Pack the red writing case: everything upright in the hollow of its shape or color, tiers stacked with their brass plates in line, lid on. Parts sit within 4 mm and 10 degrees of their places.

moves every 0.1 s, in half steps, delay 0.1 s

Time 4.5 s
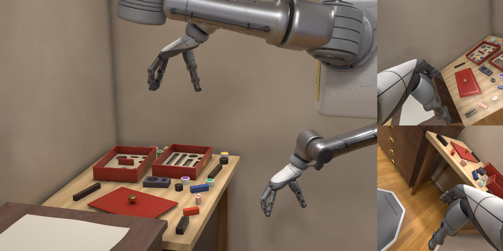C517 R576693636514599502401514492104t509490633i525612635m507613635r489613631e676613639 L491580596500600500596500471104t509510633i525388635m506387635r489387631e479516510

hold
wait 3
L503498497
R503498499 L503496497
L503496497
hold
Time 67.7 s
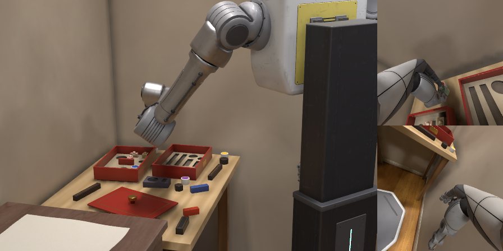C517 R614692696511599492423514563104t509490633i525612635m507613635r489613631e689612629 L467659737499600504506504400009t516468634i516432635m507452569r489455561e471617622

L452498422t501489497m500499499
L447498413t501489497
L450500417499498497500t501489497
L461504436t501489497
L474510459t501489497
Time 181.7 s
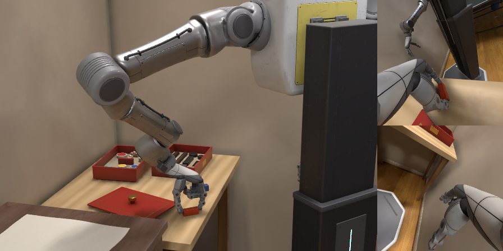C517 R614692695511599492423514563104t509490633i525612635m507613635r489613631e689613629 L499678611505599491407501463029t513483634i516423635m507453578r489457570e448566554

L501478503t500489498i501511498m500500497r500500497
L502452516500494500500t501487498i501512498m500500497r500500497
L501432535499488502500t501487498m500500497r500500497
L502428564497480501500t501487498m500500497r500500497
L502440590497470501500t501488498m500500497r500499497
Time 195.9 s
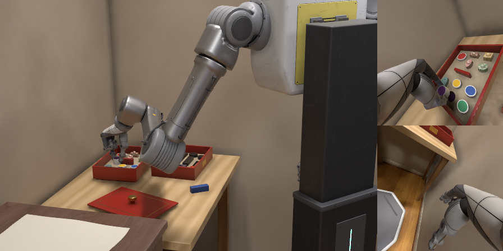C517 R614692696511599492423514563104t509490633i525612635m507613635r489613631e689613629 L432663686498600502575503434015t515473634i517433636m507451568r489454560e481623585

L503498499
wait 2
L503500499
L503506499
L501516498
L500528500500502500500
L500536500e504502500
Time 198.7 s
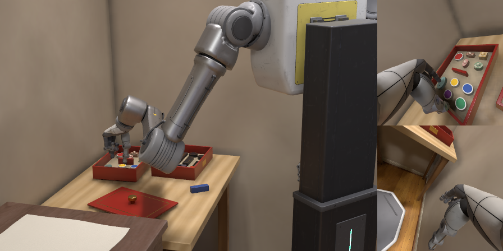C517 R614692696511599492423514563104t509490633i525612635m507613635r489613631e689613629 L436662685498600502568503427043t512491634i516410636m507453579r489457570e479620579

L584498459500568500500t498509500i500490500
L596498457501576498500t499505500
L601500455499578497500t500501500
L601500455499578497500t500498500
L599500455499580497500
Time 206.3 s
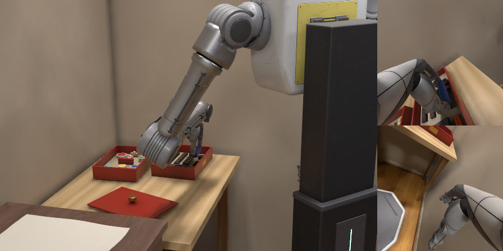C517 R614692696511599492423514563104t509490633i525612635m507613635r489613631e689613629 L504665709503600508475509404039t512488634i517414635m507451568r489454560e478623595

L503530499499500502500t500488499
L501538498t500488499
L501538498t500488499
L501530498t500488499
L501520498t500488499
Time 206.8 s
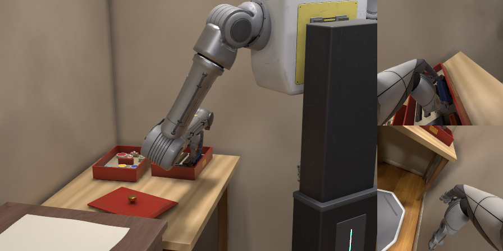C517 R614692696511599492423514563104t509490633i525612635m507613635r489613631e689613629 L505673709502600508475508404038t512488634i517414635m507451568r489454560e481625595

L501510498t500488499
Lt500488499
Lt500488499
Lt500488499
Lt500489499
Lt500489499
Lt500492500i500508500
L501500498t500498500i500502500
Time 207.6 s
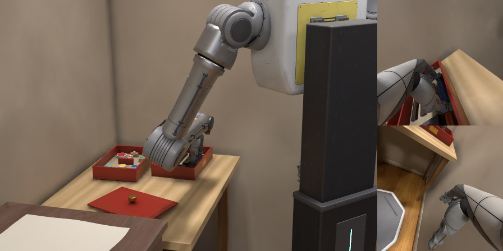C517 R614692696511599492423514563104t509490633i525612635m507613635r489613631e689613629 L504675709502600508475508404039t512488634i517415635m507451568r489454560e482625595

Lt500501500i500499500
L501502498
Lt500501500
L501498498t500502500i500499500
L501494498t499505500i500497500
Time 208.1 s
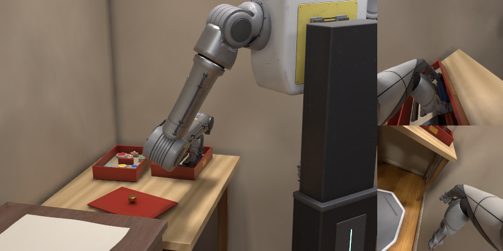C517 R614692696511599492423514563104t509490633i525612635m507613635r489613631e689613629 L505675709502600508475508404041t512489634i517412635m507451568r489454560e482625595

L501484498t498509500i500490500m500501505r500502504
L501470498t499507500m500501506r500501506
L501448498t500503500m500500506r500501506
L501436498m500500507r500501506
L501446498t500499500m500500506r500501505
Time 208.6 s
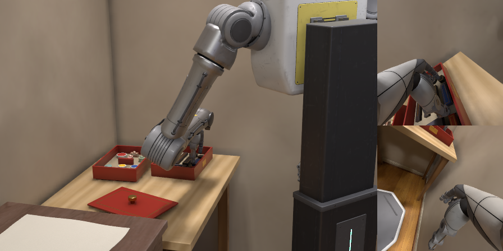C517 R614692696511599492423514563104t509490633i525612635m507613635r489613631e689613629 L505668709502600508475509404053t511497634i517403636m507452574r489455566e479623596

L500466500m500501505r500501504
L500484500
hold
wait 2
Lt500502500i501497500m499500507
Lt499507500i504492500m498493527
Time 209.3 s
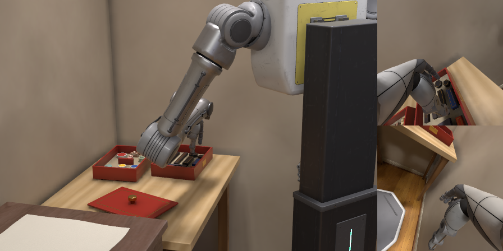C517 R614692696511599492423514563104t509490633i525612635m507613635r489613631e689613629 L504662709502600508475508404052t511496634i517402636m507453582r489456571e477623596

Lt498511500i506491501m499467548
Lt498512499i507490499m496442545
Li505493499m499449526
Lm504469506
Lm503485500
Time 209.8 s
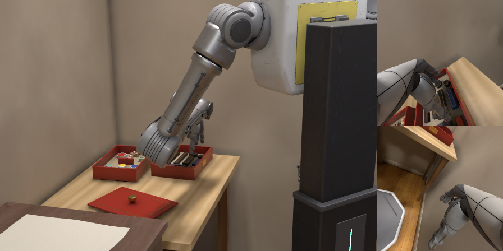C517 R614692696511599492423514563104t509490633i525612635m507613635r489613631e689613629 L504662709502600508475508404101t509510633i525389635m504396635r489456571e477623596

hold
Lm501495500
L499498497t501494501i500503501m501507501
L492498499t501491501i500507501m500512501
L473498497t502489500i500510500m500512500
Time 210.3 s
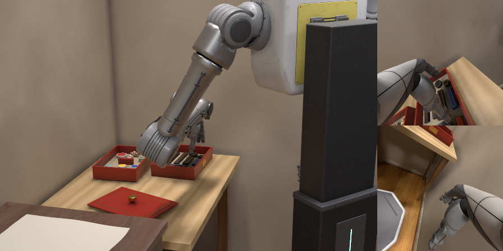C517 R614692696511599492423514563104t509490633i525612635m507613635r489613631e689613629 L504662709502600508475508404100t509507634i525389635m507392636r489456571e477622596

L447498497t502489500i500510500m500510500
L418500494t502490500i500509499m500509499
L390500493500498500500t502490500i500509500m500510500
L376498492t502490500i500510500m500511500
L370496494t502489500i501510500m500511500
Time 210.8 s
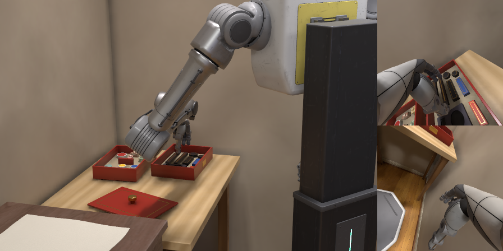C517 R614692696511599492423514563104t509490633i525612635m507613635r489613631e689613629 L485662708502600508475508403066t512490634i525406635m507409635r489456571e464613593

L370498494t502489500i500511500m500511500
L370498494t502490500i500511500m500505500
L376498492497500501500t501492500i500511500m500505500
L384496493t500498500i500505500m500504500
L405498495t500498500i500504500m500504500
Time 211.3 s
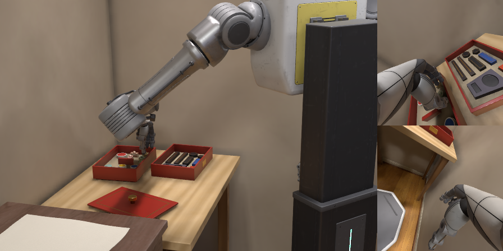C517 R614692695511599492423514563104t509490633i525612635m507613635r489613631e689613629 L452662707502600507475507403037t514475634i526423636m507422635r489456571e450597595

L432502496m500502500
L462508497t500494499i500505499m500503499r500500498
L486512498t500499500i500501500m500501500r500500501
L498510499i500499500r500500501
L503504499m500499500
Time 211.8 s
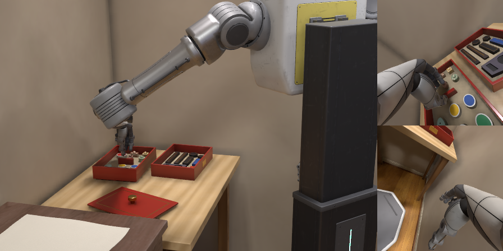C517 R614692695511599492423514563104t509490633i525612635m507613635r489613631e689612629 L438664706502600507475507403030t515472634i525427635m507426635r489456571e447594597

L503500499m500499500
L503500499
hold
hold
hold
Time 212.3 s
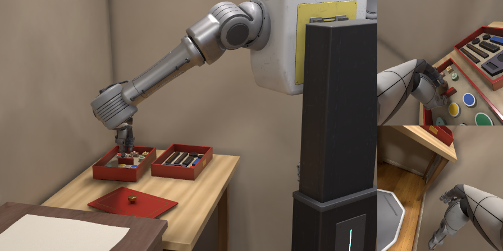C517 R614692695511599492423514563104t509490633i525612635m507613635r489613631e689613629 L438665706502600507475507403033t515474634i525425635m507425635r489456571e448594597

hold
L504504500t500497500i500503500m500503500
L504512502t501496500i500505500m500505500
L504526502t501496500i500505500m500505500
L502534501t501496500i500505500m500505500
L502530501i500505500m500505500
L502518501t500497500i500505500m500505500
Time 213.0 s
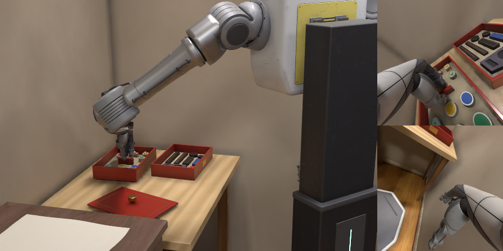C517 R614692696511599492423514563104t509490633i525612635m507613635r489613631e689613629 L439671707502600507475507403021t515469634i525431635m507431635r489456571e450597599

Lt500497500i500505500m500505500
Lt501497500i500505500m500505500
L503498499t501497500i500505500m500505500
Lt501496500i500506500m500505500
Li500506500m500505500
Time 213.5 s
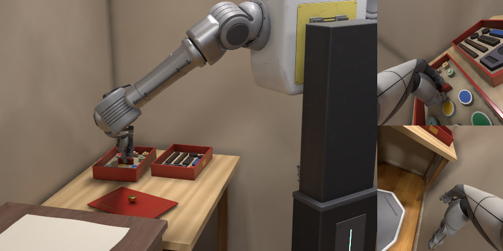C517 R614692695511599492423514563104t509490633i525612635m507613635r489613631e689613629 L439673707502600507475507403010t516465634i526438636m507439636r489456571e450598599

Lt501496500i500500499m500500499
Lt500496499i499504498m500503498
Lt501488496i498508497m499506497r500500497
Lt502481493i497512496m499511495
Lt502480492i497513495r500500497
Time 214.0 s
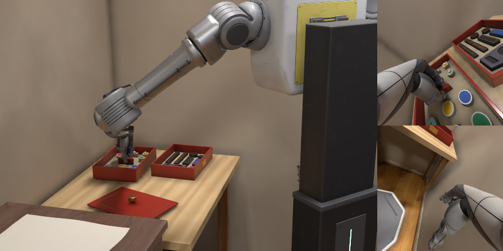C517 R614692695511599492423514563104t509490633i525612635m507613635r489613631e689613629 L439673707502600507475507403006t517462634i526440636m506440635r489456570e450598599

Lt502480493i497513495m500511495r500500497
Lt502480493r500500497
L501496498t502480493m499511495r500500497
L502488496t502480492r500499497
L502474496t501480492r500499497
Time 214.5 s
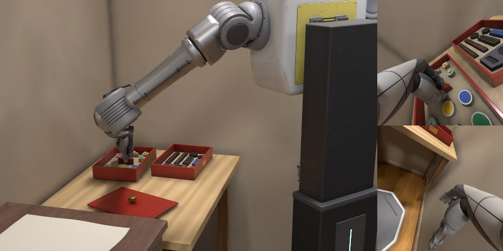C517 R614692696511599492423514563104t509490633i525612635m507613635r489613631e689613629 L439673707502600507475507403005t517462634i525441636m507441635r489456565e450597599

L502442501t502480492r500499497
L502412501t502479492r500499497
L506404500500504500500t501479492i498512495
L511420500500512500500t501480492r500499498
L519450501500526500500t501479492r500499499
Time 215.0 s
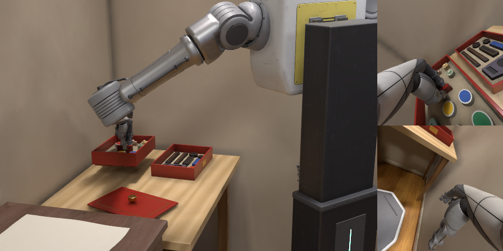C517 R614692695511599492423514563104t509490633i525612635m507613635r489613631e689612629 L439656707502600507472507404005t517462634i526441636m506441636r489454561e445590596

L527476503501540498500t501479492
L536490502501556498500t501479492
L543492501503566499500t501479492
L549490501503572499500t501479492
L554492501501576498500t501479492
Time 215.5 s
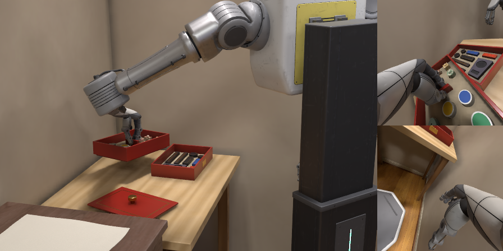C517 R613692696511599492423514563104t509490633i525612635m507613635r489613631e689612629 L448654707505600506430508429005t517462634i526441636m506441636r489454560e442586605

L555492503501580498500t501479492
L555492503499582497500t501479492
L558492502499584497500t501479492
L558492502499586497500t501479492
L560492501499586497500t501479492
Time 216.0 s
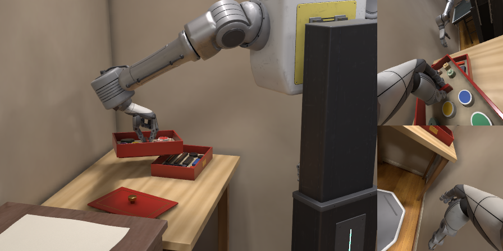C517 R614692696511599492423514563104t509490633i525612635m507613635r489613631e689612629 L462654707509600501401509493005t517462634i526441636m506441636r489454560e445586625

L558492502498586499500t501479492
L558492502498586499500t501479492
L559492503498586499500t501479492e532490589
L560492501498586499500t501479492e525466591
L560492501498586499500t501479492e519442595
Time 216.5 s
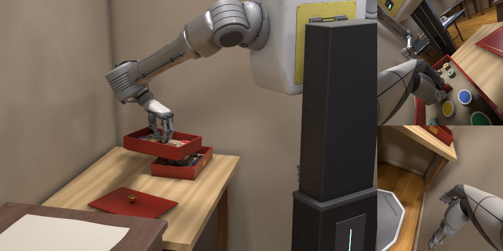C517 R614692696511599492423514563104t509490633i525612635m507613635r489613631e689612629 L476654707508599494423510563005t517462634i526441636m506441636r489454560e452584647

L558492500498584499500t501479492e524436594
L558494500498584499500t500479492e532436596
L558492500498584499500t500479492e540438592
L556492500497584501500t500479492e546450582
L555492499497580501500t500479492e548458572
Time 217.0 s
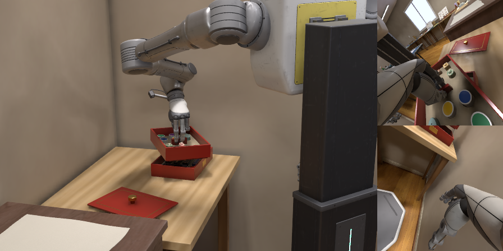C517 R614692696511599492423514563104t509490633i525612635m507613635r489613631e689612629 L490654708502599488487512599005t517462634i526441636m506441636r489454560e460568669

L548494498497574501500t500479492e546464560
L538500498500556500500t500479492e538480544
L527504498500538500500t500479492
L514508497500520500500t500479492
L503510497t500479492
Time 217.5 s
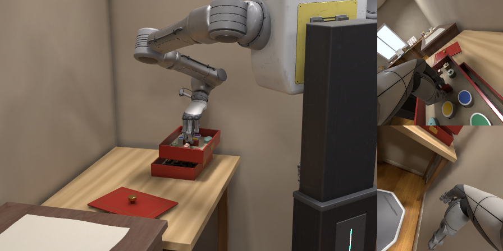C517 R614693696511599492423514563104t509490633i525612635m507613635r489613631e689612629 L499656708496599488532513594005t517462634i526441636m506441636r489454560e468565678

L501506498t500479492
Lt500479492
Lt500479492
Lt500479492
Lt500479492
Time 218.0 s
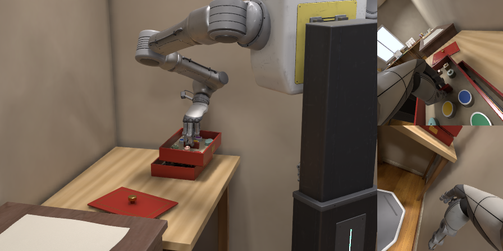C517 R614693696511599492423514563104t509490633i525612635m507613635r489613631e689612629 L499657708496599488532513594005t517462634i526441636m506441636r489454560e469566678

Lt500479492
Lt500479492
Lt500479492
Lt500479492
Lt500479492
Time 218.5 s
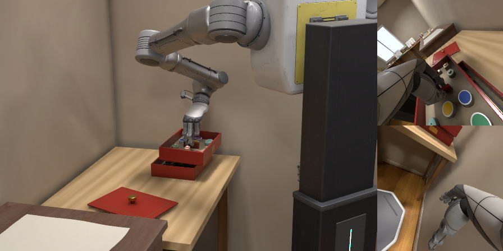C517 R614693696511599492423514563104t509490633i525612635m507613635r489613631e689612629 L499657708496599488532513594005t517462634i526441636m506441636r489454560e469566678

Lt500479492
Lt500479492
L500494496t500479492
Lt500479492
Lt499479492
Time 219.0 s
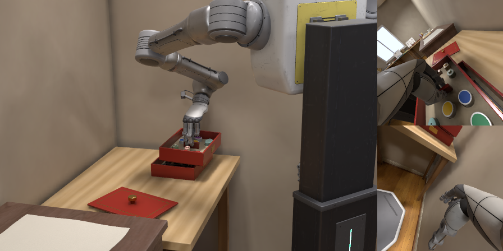C517 R614693696511599492423514563104t509490633i525612635m507613635r489613631e689612629 L499657707496599488532513594005t517462634i526441636m506441636r489454560e469566678

Lt499479492
Lt499479492
Lt499479492
L498494499t499479492
L496494500t499479492
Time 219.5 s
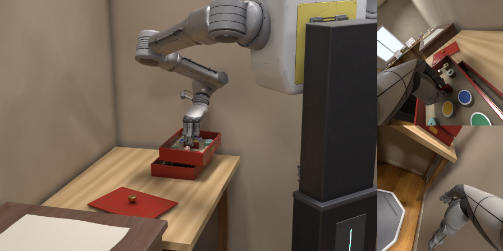C517 R614693696511599492423514563104t509490633i525612635m507613635r489613631e689612629 L498658707496599488532513594005t517462634i526441636m506441636r489454560e469566678

L488496504499500497500t499479492i497511496
L476498510t499479492
L469500513499500497500t499479492
L466500514497500497500t499479492
L472498510t499479492i498512495
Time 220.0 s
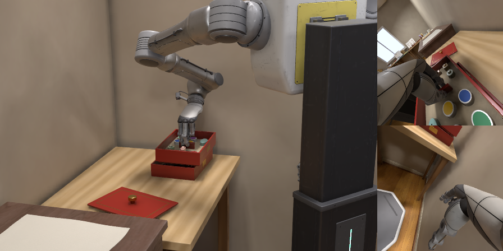C517 R614693696511599492423514563104t509490633i525612635m507613635r489613631e689612629 L492659710498599486532514594005t517462634i525441636m506441636r489454560e469566678

L482496506501500498500t499479492
L493496501t499479492
L498498499t499479492
L501502498500500500500t499479492
L501508498t499479492
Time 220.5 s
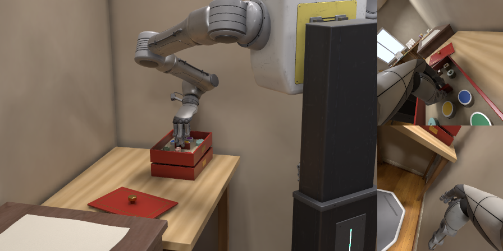C517 R614692696511599492423514563104t509490633i525612635m507613635r489613631e689612629 L490660711500599486532513594005t517462634i526441636m506441636r489454560e469567677

L501510498t499479492
L499506497t499479492
L499500497t499479492
Lt498479492
Lt498479492
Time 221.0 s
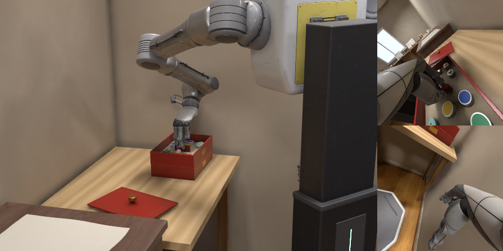C517 R614693696511599492423514563104t509490633i525612635m507613635r489613631e689612629 L490662711499599486532513594005t517462634i526441636m506441636r489454560e470569677

Lt498479492
Lt498479492
Lt498479492
Lt498479492
L501504498t499489496i499505498m500505497
Lt500499500i500501500m500501500
Lt500501500i500499500m500499500
L499504497t500501500
Lt500501500i500499500m500499500
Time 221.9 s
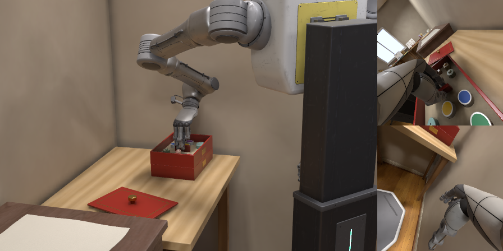C517 R614693696511599492423514563104t509490633i525612635m507613635r489613631e689612629 L490663711499599486532513594008t516464634i526440636m506440636r489454560e470569677

Li500499500m500499500
L502496496t499504500i500495500m500495500
L502494496t499508499i499491499m500491499r500502505
L501488498t499506500r500503507
L499478497t500502500r500502508
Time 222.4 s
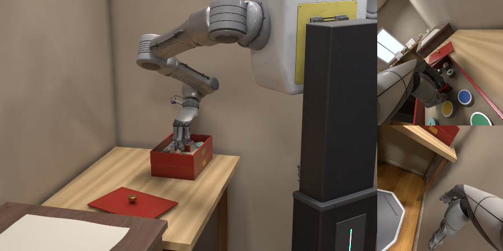C517 R614693696511599492423513563104t509490633i525612635m507613635r489613631e689612629 L490662711499599486532513594023t515471634i525432635m507432635r489456564e470569677

L499462497r500501506
L499446497t500498500r500500504e482460501
L495448485t500498500
L487466469r500500501
L475486440501500498500r500500501
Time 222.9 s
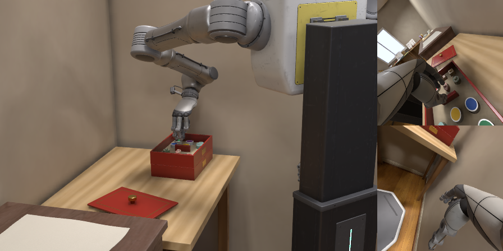C517 R614693696511599492423513563104t509490633i525612635m507613635r489613631e689613629 L489652709499599487532513594023t515469634i525430635m507430635r489456571e463561675

L461496410503500499500
L452498387504500500500
L447498376
L444498373502500501500e431472404
L447500372502500501500
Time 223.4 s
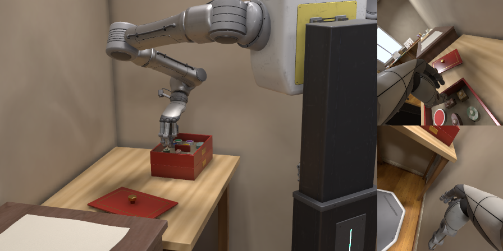C517 R614692695511599492423514563104t509490633i525612635m507613635r489613631e689613629 L477651681499600490533510594022t515468634i525430635m507430635r489457571e445556654

L446498374504500502500
L446498374
L447502372503500499500
L447508372504500500500
L448522375
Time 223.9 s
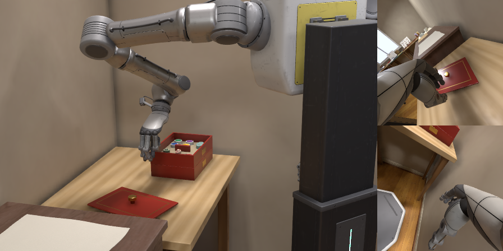C517 R614692695511599492423514563104t509490633i525612635m507613635r489613631e689613629 L462652649499600494533506594022t515468634i525430635m507430635r489457571e433549624

L452542381502500501500
L460554399502500501500
L470558427
L483548458502500501500
L494530482
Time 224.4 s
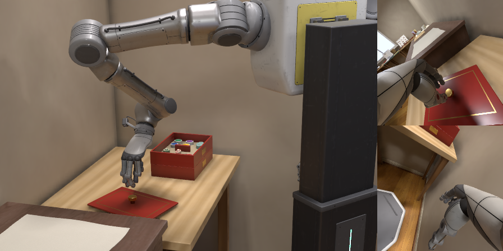C517 R614692695511599492423514563104t509490633i525612635m507613635r489613631e689613629 L452665627499600496533504594022t515468634i525430635m507430635r489457571e431552606

L500512494
hold
L503500499
hold
hold
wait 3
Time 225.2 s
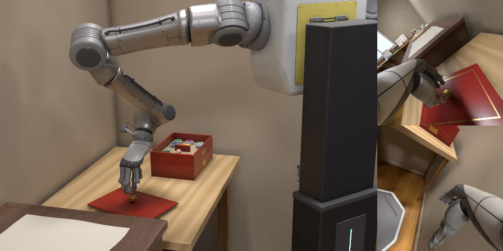C517 R614692695511599492423514563104t509490633i525612635m507613635r489613631e689613629 L452667626499600496533504594022t515468634i525430635m507430635r489457571e432553606

hold
hold
L504498502
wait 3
L504504500t499505500i500496500m500496500
L504512502t499507500i500493500m500493500
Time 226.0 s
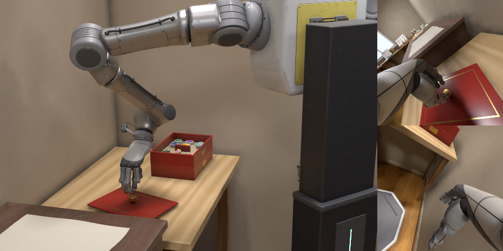C517 R614692695511599492423514563104t509490633i525612635m507613635r489613631e689613629 L452667626499600496533504594024t515469634i525429635m507429635r489457571e432554606

L504526502
L502536501501500503500
L502530501
L502518501
L503506499
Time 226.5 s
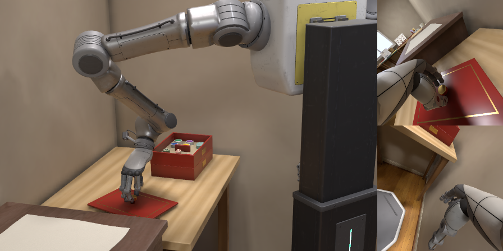C517 R614692696511599492423514563104t509490633i525612635m507613635r489613631e689613629 L453675627498600496533504594036t514475634i525423635m507423635r489457571e433559608

L503502499
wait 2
Lt500498500i500501500m500501500
L503500499t501495500i500504500m500504500
hold
Lt501496500i500504500m500504500
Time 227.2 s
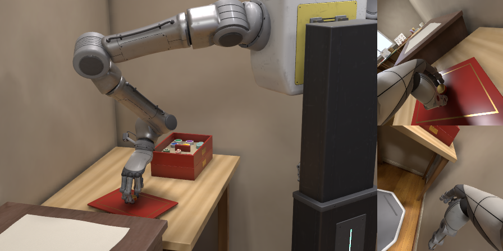C517 R614692695511599492423514563104t509490633i525612635m507613635r489613631e689613629 L453675627498600496533504594029t515471634i525426635m507426635r489457571e433560609

Lt500497500i500504500m500504500
Lt500497500i500504500m500504500
Lt500497500i500504500m500504500
Lt500500501i500499500m500505500
Lt500494499i500503499m500503499r500500499
Lt501486496i499507498m500505497r500500497
Lt501485495m500505497
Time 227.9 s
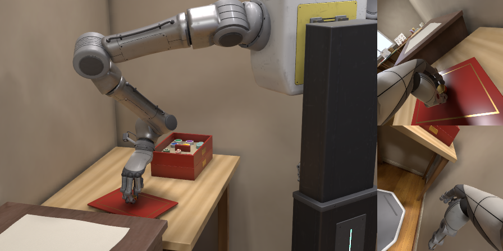C517 R614692695511599492423514563104t509490633i525612635m507613635r489613631e689613629 L453675627498600496533504594022t515468634i526430635m507431635r489456571e433560608

Lt501487496r500500497
Lt501486496i499508498m500508498r500500497
Lt501486496r500500497
Lt501486496r500500497
Lt501485495i499508498r500499497
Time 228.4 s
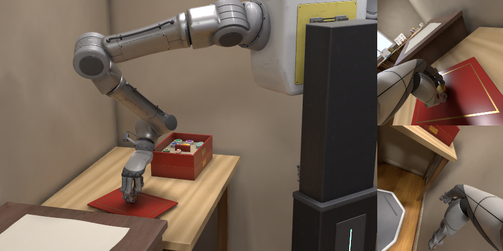C517 R614692695511599492423514563104t509490633i525612635m507613635r489613631e689613629 L453675627498600496533504594020t516467634i526431635m507431635r489456566e433560609

Lt501485495r500499497
Lt501485495m499508497r500499497
Lt501484496
L500496500t501484496r500499498
L500488500t501484495m500507497
